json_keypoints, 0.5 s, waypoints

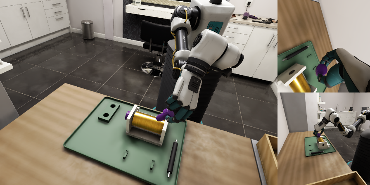R 610 -388 189, -23 -41 -88, 97 -20 -16, 29, tips 14 25 124, 24 69 125, 6 69 125, -10 43 56, -22 42 51. Base. Camera 952 -566 538, -78 16 -61, 14 99 7
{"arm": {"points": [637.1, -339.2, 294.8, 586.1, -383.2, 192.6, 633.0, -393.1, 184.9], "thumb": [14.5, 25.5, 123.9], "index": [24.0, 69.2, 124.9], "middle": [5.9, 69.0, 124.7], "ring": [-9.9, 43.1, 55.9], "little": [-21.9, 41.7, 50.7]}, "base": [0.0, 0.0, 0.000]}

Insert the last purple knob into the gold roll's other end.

{"arm": {"points": [658.6, -232.1, 176.4, 591.8, -316.2, 120.3, 622.5, -329.5, 114.0], "thumb": [16.9, 46.7, 117.6], "index": [22.3, 57.4, 121.9], "middle": [5.6, 59.4, 121.1], "ring": [-10.1, 43.0, 55.8], "little": [-21.2, 41.0, 51.4]}}
